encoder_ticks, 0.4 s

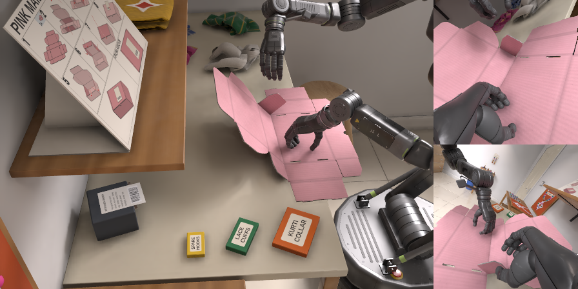R joints 44 29 -27 77 86 -82 -52, 514 -149 950, -4 26 -97, 26 94 24, 31, tips 15 24 124, 21 70 125, 4 70 125, -13 71 122, -28 73 110. L joints 31 25 -50 98 29 -64 17, 459 52 817, 0 0 -100, -82 57 0, 38, tips 15 -21 123, 21 -72 125, 4 -75 125, -13 -77 121, -28 -80 109. Torso joints 352. Base. Camera 784 1086 1750, -4 -75 -66, -100 7 -2
2550,2377,1740,2925,3025,1113,1454,31,15,24,124,21,70,125,4,70,125,-13,71,122,-28,73,110,2399,2328,1478,3168,2376,1325,2237,38,15,-21,123,21,-72,125,4,-75,125,-13,-77,121,-28,-80,109,352,0,0,2048

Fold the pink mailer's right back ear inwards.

2577,2361,1663,2962,2946,1099,1366,31,15,24,124,21,70,125,4,70,125,-12,71,122,-28,74,110,2390,2327,1474,3161,2367,1336,2238,42,15,-19,124,21,-76,126,4,-76,125,-13,-77,121,-28,-80,109,352,0,0,2048
